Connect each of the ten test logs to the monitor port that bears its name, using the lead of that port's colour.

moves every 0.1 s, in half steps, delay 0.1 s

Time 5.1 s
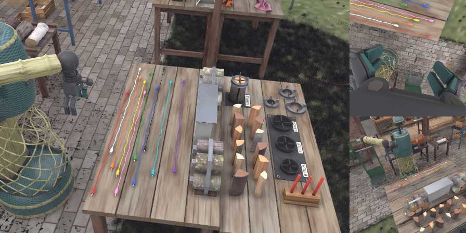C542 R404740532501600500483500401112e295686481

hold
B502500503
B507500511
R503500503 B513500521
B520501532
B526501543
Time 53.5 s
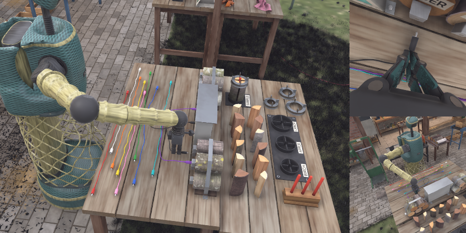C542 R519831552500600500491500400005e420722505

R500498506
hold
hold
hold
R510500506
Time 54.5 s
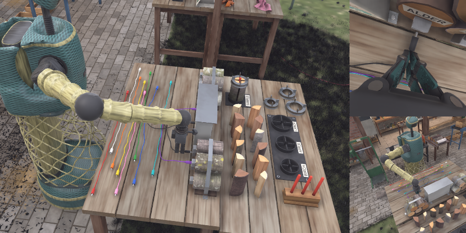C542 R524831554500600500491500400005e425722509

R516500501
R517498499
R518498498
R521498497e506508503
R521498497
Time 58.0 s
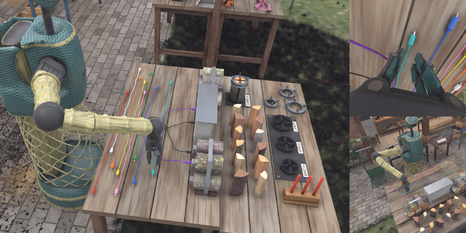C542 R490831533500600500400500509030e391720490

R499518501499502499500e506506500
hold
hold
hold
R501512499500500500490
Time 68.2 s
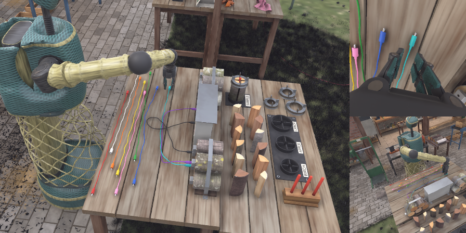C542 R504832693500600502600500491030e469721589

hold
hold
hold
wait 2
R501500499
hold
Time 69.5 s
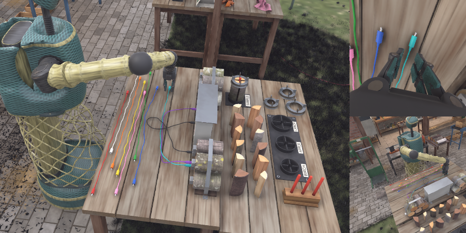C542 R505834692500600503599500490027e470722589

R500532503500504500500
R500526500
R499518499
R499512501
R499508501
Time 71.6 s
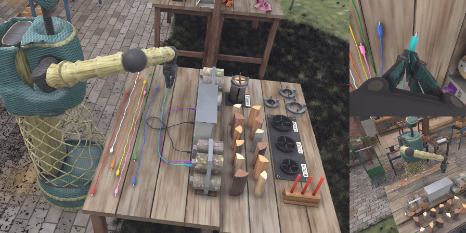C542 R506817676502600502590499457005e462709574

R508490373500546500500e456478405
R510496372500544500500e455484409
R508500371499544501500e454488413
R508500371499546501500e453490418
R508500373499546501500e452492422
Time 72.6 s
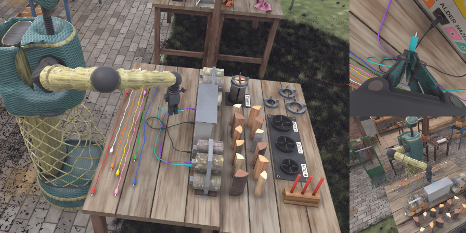C542 R513816606503600501526500403005e436705528

R516518380500544500500e460514448
R521532390499542499500e474520460
R525550421497532500500e498526482
R528560453497522500500e517530499
R523554480499512499500
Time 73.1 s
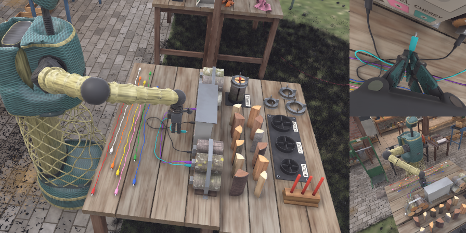C542 R519826581502600500493500400005e432711520

R515536495
R507516501
R501504501500500500500
hold
R499500501
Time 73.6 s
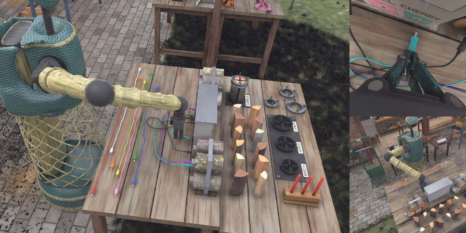C542 R521831580503600500491500400005e434714521

hold
hold
R500498503
R499498504
hold
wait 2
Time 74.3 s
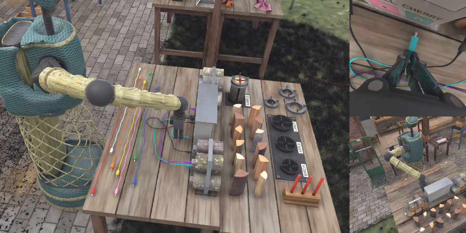C542 R521831581503600500491500400005e434713521

R510500506500504500500
R522500512500506500500
R523498510
R519498503
R515498498
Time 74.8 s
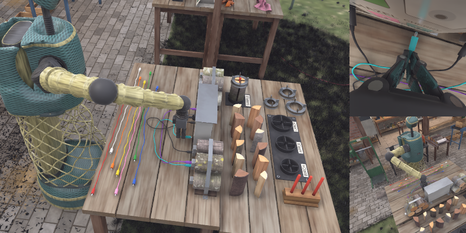C542 R526831582503600500488500401005e437714524

R515498498
R516498501
R516500501
R517500499e506508503
R520500499e504508501
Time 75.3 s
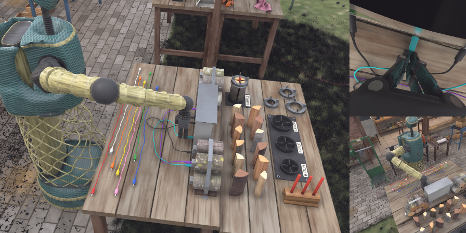C542 R528831582502600500488500401005e439715525

hold
R511498499
hold
hold
R506498500498500496500
R500498500498500496512
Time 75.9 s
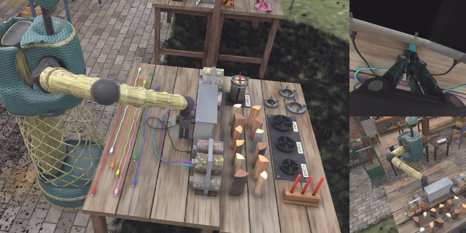C542 R529831582501600500488500401005e439715526

R499498501
hold
hold
R499500501
hold
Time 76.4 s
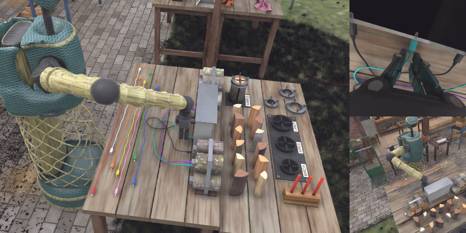C542 R529831582503600499488500401018e439715525

R496496502
R487484502
R475470501500502500500
R449456497500512500500e459474471
R424450489500524500500
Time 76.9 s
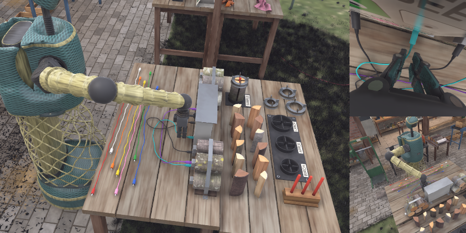C542 R523825581503600499484500401018e433711522

R401464473500540500500
R387480461501552501512e413466447
R383494454500558503500e407480442
R381504450500560503500e406488443
R382508449500562503500e403494443
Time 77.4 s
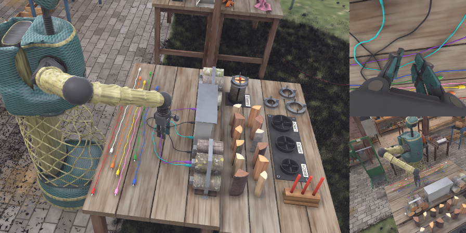C542 R494821570503600499442501419030e410703507

R384504450500560503500e399500445
R385504451497558503500e398510446
R391504454497556503500
R404504457500550503500
R416502462500544503500e409522464
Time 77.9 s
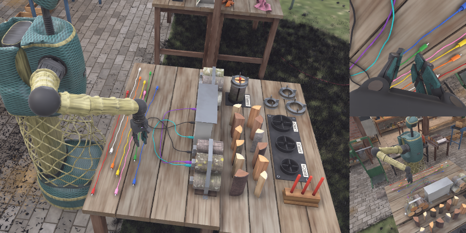C542 R465822556502600498409501459030e382706492

R424502467499540501500e421508478
R435504474497534503500e446474500
R449504479497526503500e471448520
R458506481499522501500e485428535
R458506481500522503500e500406554
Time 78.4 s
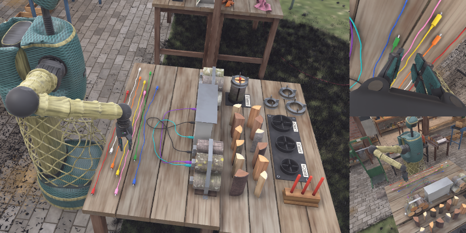C542 R449823549501600497401501487030e368699492

R455504481500522503500e512392570
R456510480499522501500e520402574
R452526479499524501500e531420570
R454540480500522500500e549440565
R474540487500512500500e564458554
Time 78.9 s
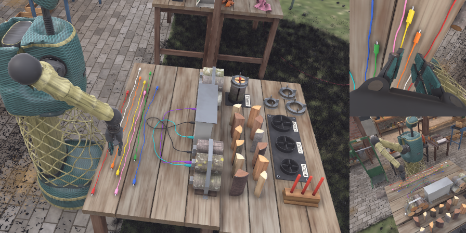C542 R437829543500600498400500508030e374675511

R493530496e560478540
R500514500e535490521
R499502501e509498505
hold
hold
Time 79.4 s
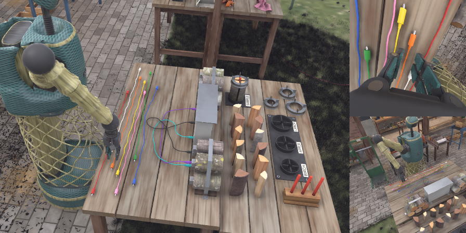C542 R436833542500600498400500509030e382672516

R503512497500500500490e528496517
R504526493e556492531
R503530494e554500524
R501524496e535508509
R499518499e521508503
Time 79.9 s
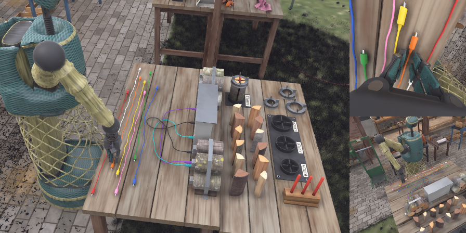C542 R437839541500600498400500509020e392672521

R500510500e514506502
R500506503e509502502
Re504502501
R499502501
hold
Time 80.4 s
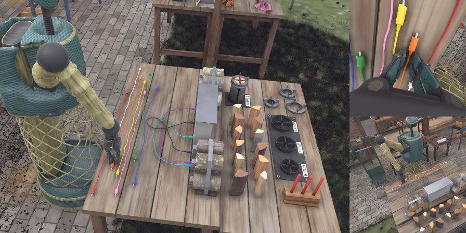C542 R437841541500600498400500509020e394673521

R500502500499500501480
hold
hold
hold
hold
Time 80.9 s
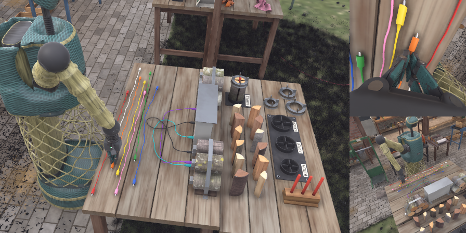C542 R437841541500600497400500509006e395673522

hold
R500484500e477494496
R501462501500496500500e453484493
R505434507500486500500e427472494
R512414513500478500500e435452522
R533412532500470500500e467444549
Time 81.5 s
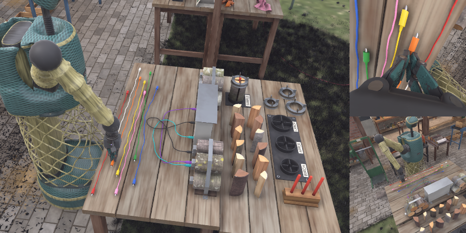C542 R437831542500600497400500502005e382667522

R554424554500464500500
R571448571500462500500
R582472579500460500500e546512506
R588490584501458499500
R590498588503458500500
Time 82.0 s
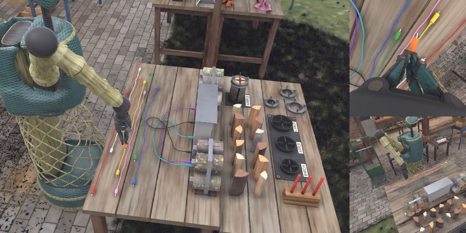C542 R454816559500600496405499468006e390664530

R589500590503458500500e583530515
R589500590501458499500e583532518
R590502588503460497500e582532522
R590502588503460497500e582534528
R590502588501458499500e580536531
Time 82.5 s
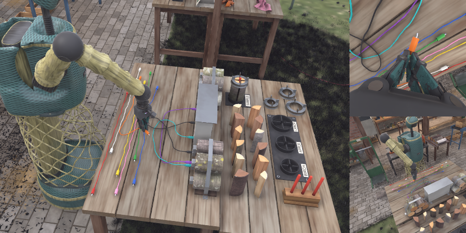C542 R477815583501600497424499434006e412671537

R590502588501458499500e578538535
R590502588501458499500e577540537
R590502588501458499500e577540540
R591504587501458499500e575544543
R593510585503460497500e575550545
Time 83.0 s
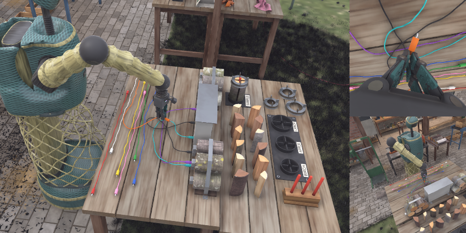C542 R501815608502600498456499410006e433682549

R592524580503460497500e576558547
R588538570501462499500e573564547
R572556548501470499500e565566539
R552562525500480497500e551560524
R533554508500488497500e533544511
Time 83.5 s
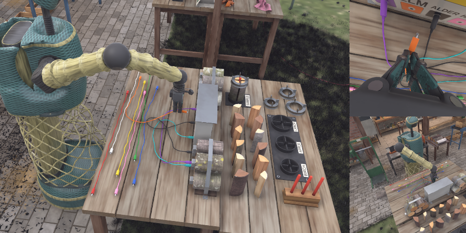C542 R522825626502600499487499401006e451698560

R520540499e519528506
R508520497e509514502
R501506499e501504499
R500500500
hold
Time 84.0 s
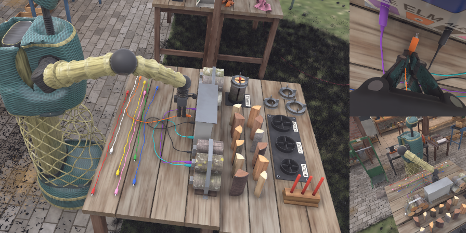C542 R526831627503600499491500400006e454702561

hold
hold
hold
R500500497
hold
R500500500
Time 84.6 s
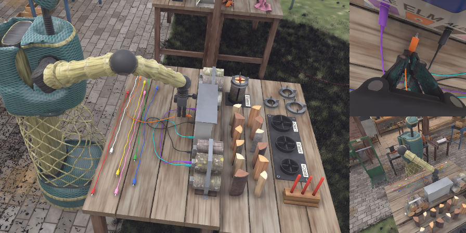C542 R526832626503600499491499400005e454702561

hold
hold
R512498505501496499500
R523498507501492499500
R523498504500494500500
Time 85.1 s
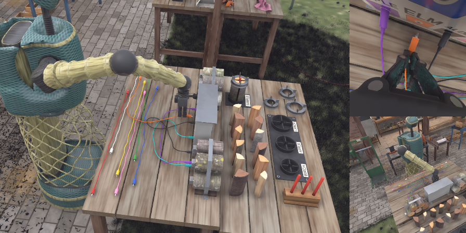C542 R528831627503600500494500400005e455703562

R518500500
R515500498
R514500499
R514500499
R515500498
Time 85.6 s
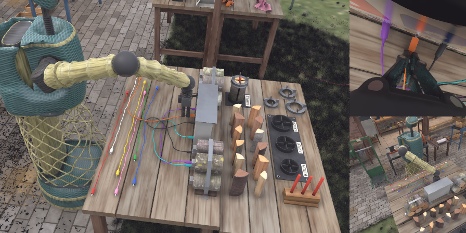C542 R532831627503600500494500400005e456705563

R517500499
R518500498
hold
hold
R506500500
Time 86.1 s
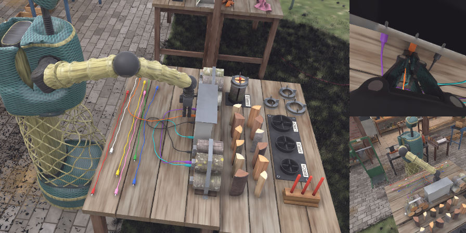C542 R534831627502600500495500400005e457706563

R500500500500500497512
R497500500
hold
hold
hold
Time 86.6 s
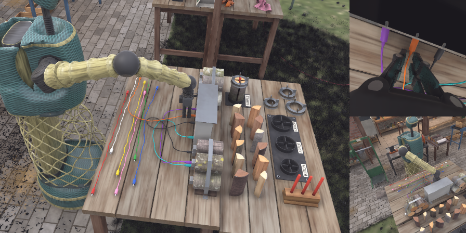C542 R533831627503600500495500400018e456705563

hold
R497496500
R487482502
R475468507500498500500e482478487
R453454522500490500500e475466486
R433450539500478500500e471456493
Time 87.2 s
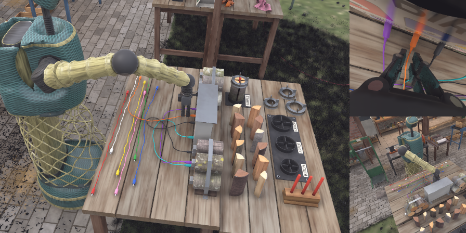C542 R529827628503600500496500400018e453700561

R420466568500466500500e482462511
R416488594500456503512e499478528
R418504604500450503500e509490541
R418508607500448503500e515496546
R417506605500448503500e518498551
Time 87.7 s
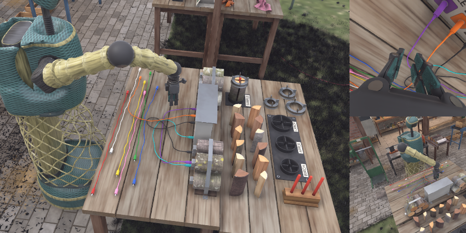C542 R508822649503600500533500406030e452694569

R418504607500450503500e519498557
R420504608500450500500e518502561
R420504608500450500500e518504564
R417502605500448503500
R418502604500448503500
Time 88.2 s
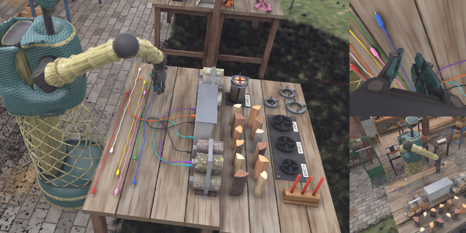C542 R485823677502600500573499431030e456693587

R420504605501450501500e517510577
R421504606501450501500e516516578
R421506604501450501500e515518583
R422512599499452501500e513522587
R433524587499462501500e513526584
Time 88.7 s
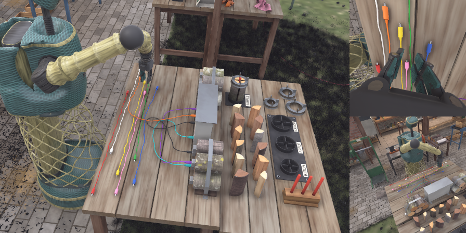C542 R462825705501600500596499473030e460697610

R450536568501472501500e511528572
R472540537503484500500e510526546
R489536512e508520521
R497520500
R501506499
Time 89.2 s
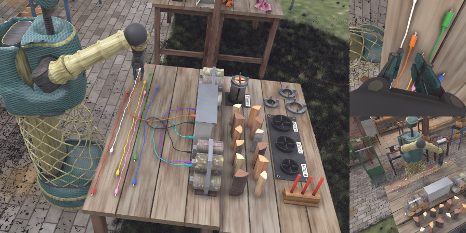C542 R452834717500600500600500491030e461702622

hold
hold
R504514501500500500490
R509528502
R507530501
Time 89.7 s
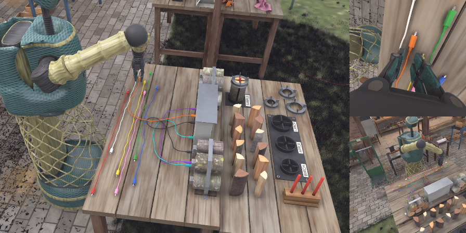C542 R453837718500600500600500491020e462704623

R504524501
R501518501
R500512500e506514500
R500508500e505510497
Re503504500
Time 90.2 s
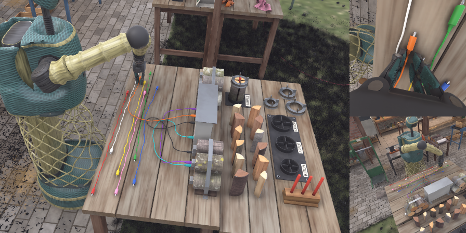C542 R454841718500600500600500491020e463707624

hold
hold
R500504500499500501490
R500504500499500501490
R497504500500500500483
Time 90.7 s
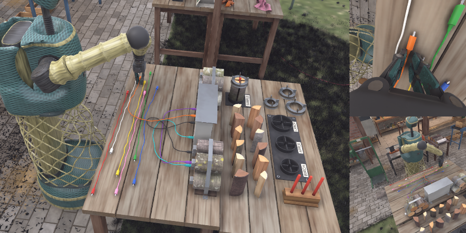C542 R454841717500600500600500490010e464707625

R497502500
hold
hold
hold
hold
R500484500
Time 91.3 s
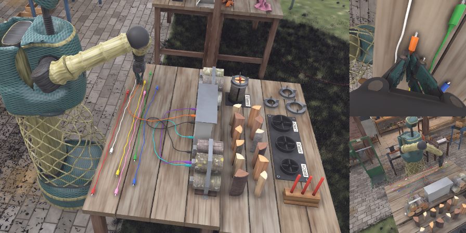C542 R454841717500600500600500491005e463707625

R500464500500504500500
R504434498500518500500
R514414494500532500500e475448467
R537412485500542500500e479452454
R564424477500550500500e483462453
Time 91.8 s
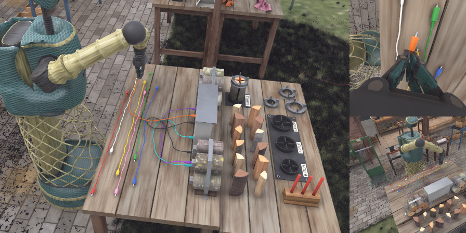C542 R458824716501600500595499470005e459696618

R592446466499556501500e489476455
R607470461499558501500e495492463
R614486460500560500500e501500472
R615496458499560499500e505506480
R615500458499560499500e506510487
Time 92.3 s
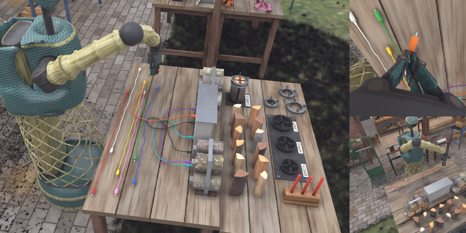C542 R486816706499600500565500424005e458694608

R615502458500558497500e508514491
R617504459500558497500e510518495
R614510460499560499500e514526502
R611522463499558499500e518532510
R604538467500556497500e521540516
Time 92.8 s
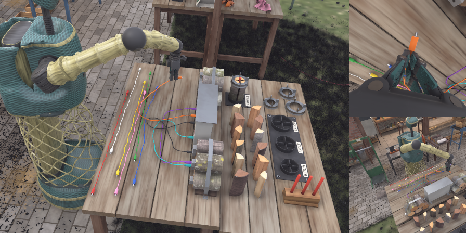C542 R517818696499600500515500401005e462701607

R581552476500544497500
R556560485500530497500
R532550494500516497500
R515536498
R504518501
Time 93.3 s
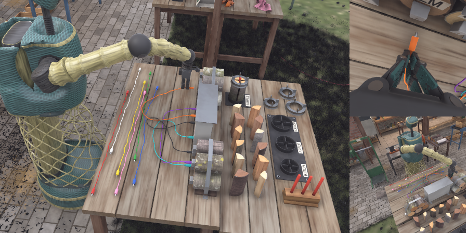C542 R532831692500600500490500400005e466711612

hold
hold
hold
R506500505500504500500
R513500509500508500500
R516500509
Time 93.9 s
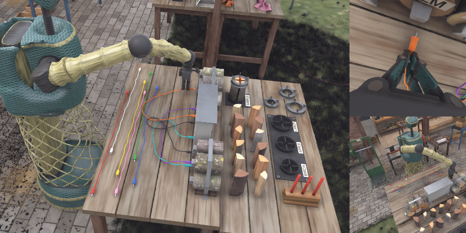C542 R533831693500600500488500401005e467712613

R514500505
R513498501
R511500499
R514500499e504512496
R514500499
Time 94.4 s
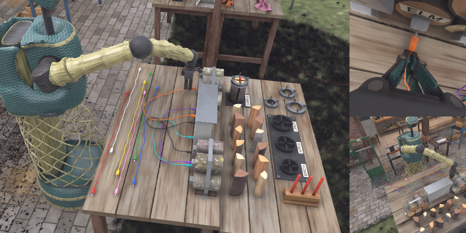C542 R537831694500600500487500401005e468715614

R513500498
R515500498
R518500498
R521498497
R518498498
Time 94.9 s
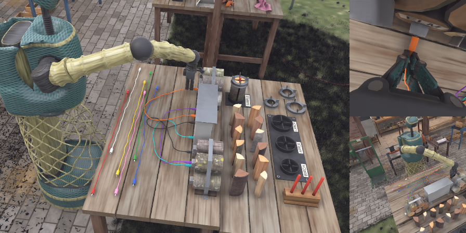C542 R539832694499600500487500401005e469717615

hold
hold
R504498498
R499498499500500497512
hold
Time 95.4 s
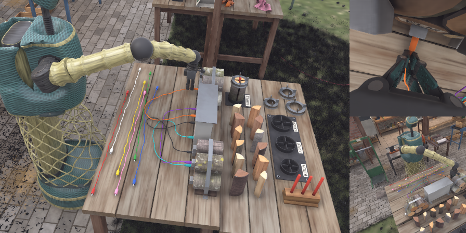C542 R539832694499600500487500401005e469717615

R497498500
hold
hold
hold
R497496500
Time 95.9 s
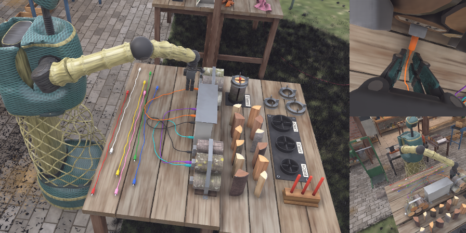C542 R539831693500600500487500401018e468716615

R487484502
R476470503500498500500
R456458504500486500500e483458477
R439452505500472500500e480452466
R431464503500456500500
